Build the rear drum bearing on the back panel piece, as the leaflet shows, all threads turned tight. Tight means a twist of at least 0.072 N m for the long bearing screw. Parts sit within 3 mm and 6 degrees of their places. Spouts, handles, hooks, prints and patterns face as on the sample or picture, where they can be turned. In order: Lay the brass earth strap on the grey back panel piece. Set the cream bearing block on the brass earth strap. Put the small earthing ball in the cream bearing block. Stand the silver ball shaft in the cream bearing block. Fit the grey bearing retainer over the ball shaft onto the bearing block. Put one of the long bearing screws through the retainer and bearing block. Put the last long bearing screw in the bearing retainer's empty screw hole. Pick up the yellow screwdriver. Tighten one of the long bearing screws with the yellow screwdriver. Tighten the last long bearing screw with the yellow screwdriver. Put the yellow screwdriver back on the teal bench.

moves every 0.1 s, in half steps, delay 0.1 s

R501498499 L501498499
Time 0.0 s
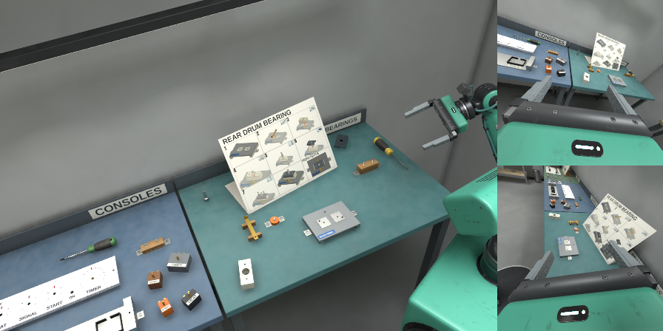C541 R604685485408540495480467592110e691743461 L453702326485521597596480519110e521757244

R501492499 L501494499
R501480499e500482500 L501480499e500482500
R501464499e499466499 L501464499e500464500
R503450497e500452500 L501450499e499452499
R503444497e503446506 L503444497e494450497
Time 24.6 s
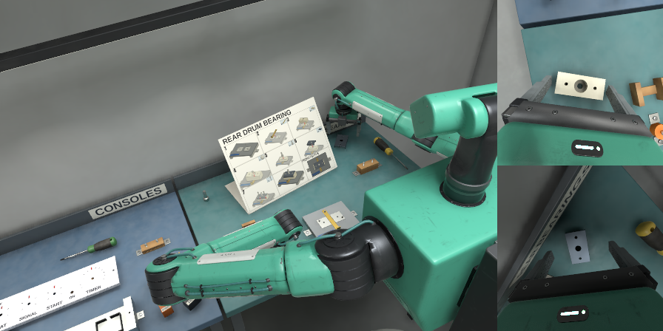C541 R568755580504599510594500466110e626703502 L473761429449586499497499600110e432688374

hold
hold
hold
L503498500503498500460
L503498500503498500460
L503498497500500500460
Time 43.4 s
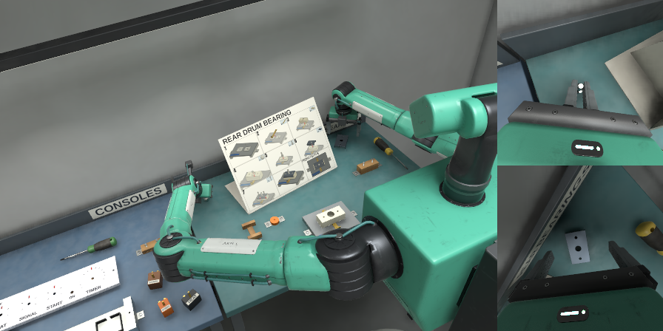C541 R569755580504599510594500466110e627704502 L425755513508577564599501486011e434687389

hold
hold
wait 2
R497518494500500500460 L510478495
R491538492500500500460 L519460488
R493544493500500500460 L542452471500504500500
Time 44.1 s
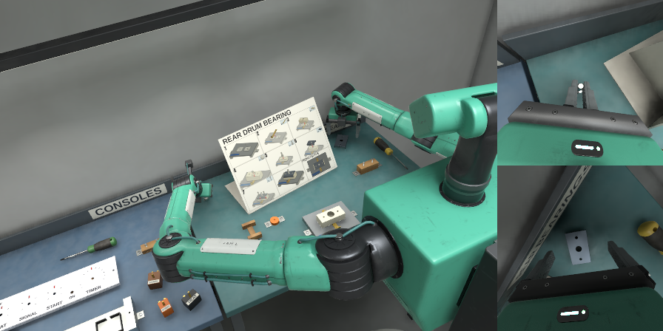C541 R568757579504599510594500466096e626704502 L425753512508576564599501486011e434686388

R500534497500500500481 L565458451500510500500
R503522500 L590468436500514500500
R504512498 L604474427500516500500
R504502498501500501500 L612480423499516499500e492482447
L615484423499516499500e495486452
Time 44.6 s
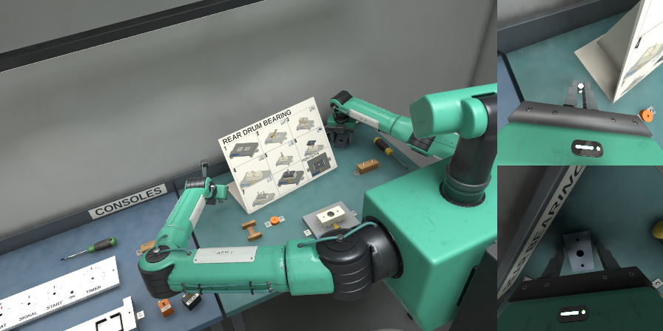C541 R567765579504599510594499466066e623705500 L445745498514577563597502477011e431680375

L618486429500518497500e496490459
L621486431501518499500e498494469
L624484440500518500500
L629484449499518499500
L632484458499518499500
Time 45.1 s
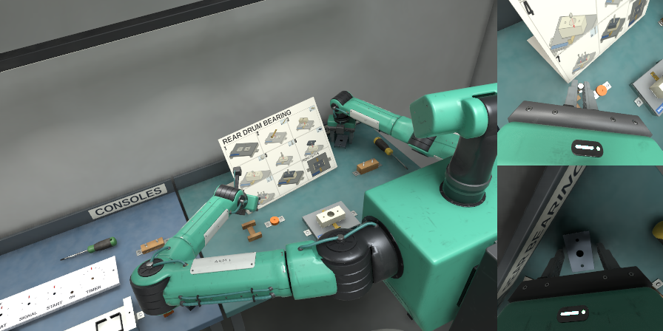C541 R567764579504599510594500466066e623706500 L475742481523577560593501463011e430677364

L634486465500516500500
R501498499 L636486474500516500500e504512555
L636484483499518499500
L635484487499518499500
L634488489500516500500
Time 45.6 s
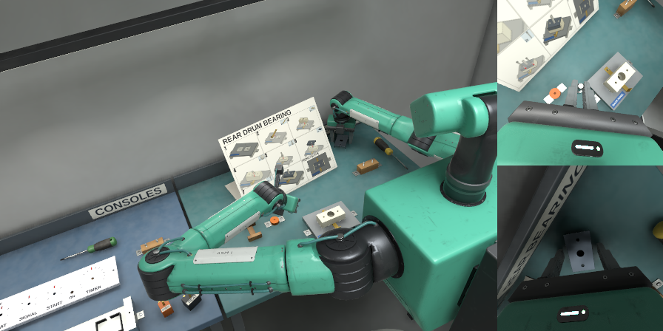C541 R567764579504599510594500466066e623705500 L510738474532577555586500449011e430680373

L621492491501514499500e522524589
L604498492501512499500
L579506493500510500500
L558514493500506500500
L535516497
